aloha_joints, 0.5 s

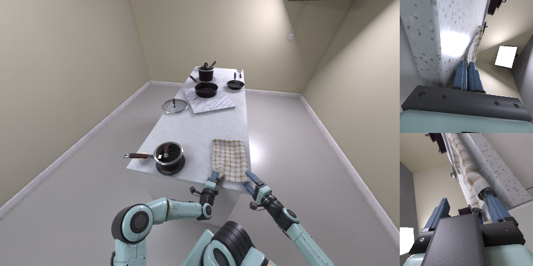R joints 5 -81 -88 144 21 17 -28, 47 -481 956, 89 -39 -24, -19 15 -97, 80. L joints -38 74 30 109 1 -58 -137, 206 -408 918, 38 -90 -21, 7 -20 98, 7. Torso joints 332. Camera 10 -61 1623, 48 -54 -69, -75 -67 0
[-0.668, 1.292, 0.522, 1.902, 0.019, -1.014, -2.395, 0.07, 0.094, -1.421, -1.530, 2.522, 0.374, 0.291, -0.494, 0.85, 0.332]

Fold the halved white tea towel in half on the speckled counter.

[-0.668, 1.288, 0.519, 1.900, 0.026, -1.007, -2.399, 0.00, 0.072, -1.382, -1.550, 2.518, 0.438, 0.355, -0.586, 0.85, 0.331]
